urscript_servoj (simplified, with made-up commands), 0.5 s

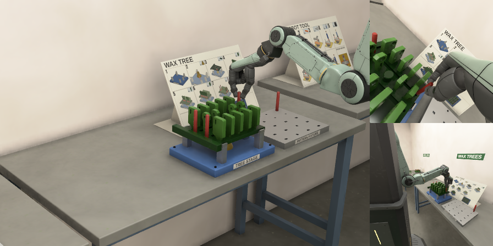R joints 71 9 100 14 -71 -21, 323 -506 171, 4 -5 -100, 64 -77 6, 0, tips 19 44 149, 22 70 150, 8 54 76, -13 51 68. Torso joints 824. Base. Camera 1071 1332 863, -26 -89 -38, -96 28 2
servoj([1.2426, 0.1582, 1.7408, 0.2477, -1.2353, -0.3630])
rq_move(255)
set_thumb([0.019, 0.044, 0.149])
set_index([0.022, 0.070, 0.150])
set_middle([0.008, 0.054, 0.076])
set_ring([-0.013, 0.051, 0.068])
set_torso([0.824])
set_base([0.000, 0.000, 0.0000])

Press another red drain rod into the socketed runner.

servoj([1.2471, 0.1363, 1.7255, 0.2588, -1.1825, -0.3805])
rq_move(254)
set_thumb([0.021, 0.055, 0.145])
set_index([0.023, 0.060, 0.147])
set_middle([0.008, 0.054, 0.075])
set_ring([-0.013, 0.052, 0.068])
